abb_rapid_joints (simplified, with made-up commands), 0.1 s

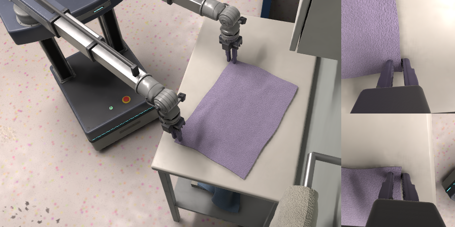R joints -16 178 206 1 -85 81, 821 60 816, 8 4 -100, -90 -43 -9, 13. L joints 23 108 118 0 -85 -88, 643 429 816, 8 4 -100, -90 -43 -9, 15. Torso joints 563. Camera 1419 -190 2105, -47 19 -86, 51 86 -9
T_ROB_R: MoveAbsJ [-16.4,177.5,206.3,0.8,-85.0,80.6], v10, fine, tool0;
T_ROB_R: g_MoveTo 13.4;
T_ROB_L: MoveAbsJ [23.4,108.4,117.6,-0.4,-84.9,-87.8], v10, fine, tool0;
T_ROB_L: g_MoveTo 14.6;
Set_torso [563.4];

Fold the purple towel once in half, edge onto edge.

T_ROB_R: MoveAbsJ [-16.3,177.2,206.1,0.9,-84.8,80.6], v20, fine, tool0;
T_ROB_R: g_MoveTo 0.3;
T_ROB_L: MoveAbsJ [23.3,107.9,117.0,-0.6,-84.7,-87.8], v30, fine, tool0;
T_ROB_L: g_MoveTo 1.6;
